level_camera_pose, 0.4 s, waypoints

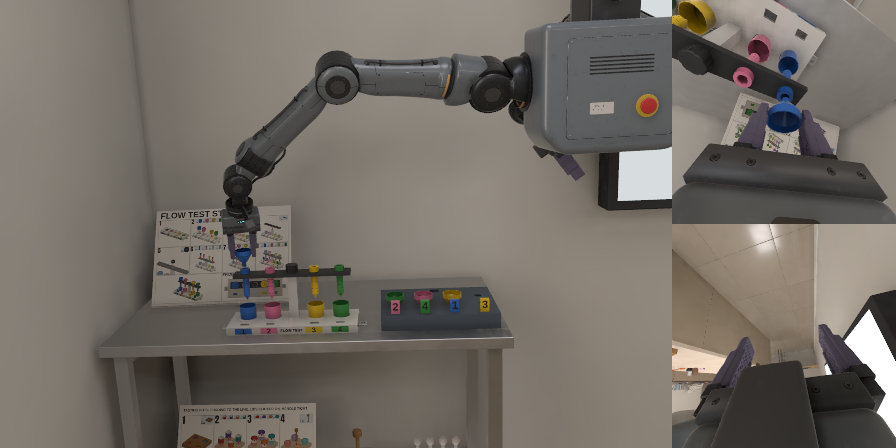R 607 239 1666, 57 81 -10, 16 0 99, 94. L -266 402 1639, -6 94 34, -98 1 -20, 44. Camera 606, -1 20 98, 100 5 0
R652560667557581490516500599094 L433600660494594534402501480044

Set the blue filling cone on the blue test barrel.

L434602660492594534402499480038
